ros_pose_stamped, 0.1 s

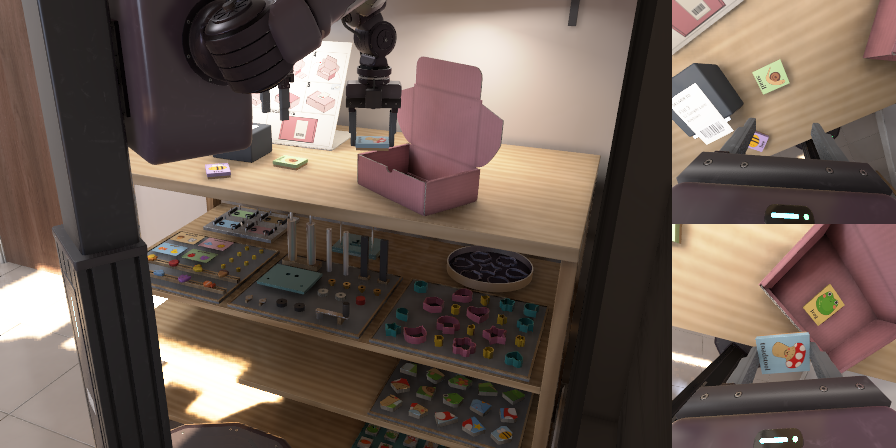R 467 24 133, 0 0 -100, 80 -60 0, 68. L 381 289 153, 0 0 -100, 0 -100 0, 79. Base. Camera -309 -1004 506, 51 76 -40, 83 -55 0
right_pose: {position: {x: 0.4670, y: 0.0235, z: 0.1332}, orientation: {x: -0.894, y: -0.448, z: 0.001, w: 0.001}}
right_gripper: {position: 0.0683}
left_pose: {position: {x: 0.3809, y: 0.2890, z: 0.1530}, orientation: {x: 1.000, y: -0.001, z: -0.001, w: 0.001}}
left_gripper: {position: 0.0792}
base: {forward: 0.0000, left: 0.0000, turn_left: 0.000}

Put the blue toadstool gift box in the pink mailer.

right_pose: {position: {x: 0.4852, y: 0.0032, z: 0.1455}, orientation: {x: -0.856, y: -0.517, z: 0.001, w: 0.001}}
right_gripper: {position: 0.0638}
left_pose: {position: {x: 0.3806, y: 0.2891, z: 0.1531}, orientation: {x: 1.000, y: -0.001, z: 0.000, w: 0.001}}
base: {forward: 0.0001, left: -0.0001, turn_left: 0.000}
